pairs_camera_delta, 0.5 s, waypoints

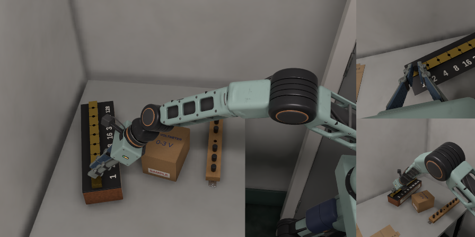R -231 141 1231, -65 51 57, 4 -72 69, 16. Base. Camera 1907, 0 -69 -72

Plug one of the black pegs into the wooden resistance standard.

position x=+0 y=+6 z=+6 rotation rx=-0.1 ry=+0.0 rz=+0.0 grip=-15 | base forward=+0 left=+0 turn_left=+0.0
